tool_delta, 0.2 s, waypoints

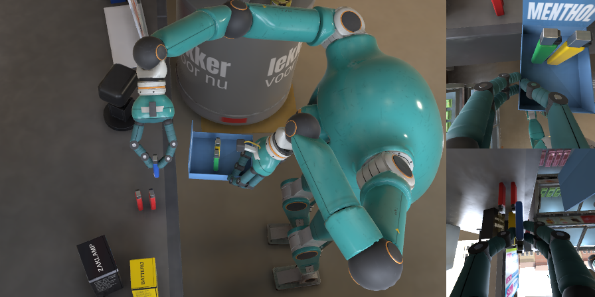R -79 1023 576, 8 63 -77, 99 0 10, 7, tips 0 -13 145, 12 11 146, -12 11 147. L 106 1099 588, -50 87 0, 4 3 100, 0, tips 0 7 145, 12 -7 146, -12 -7 146. Camera 1163, 6 86 51, 100 -7 0

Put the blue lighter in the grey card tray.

R480525461502499503493t500512495i500491496m500490496 L500500500500500500500t500477486i500519491m500522488
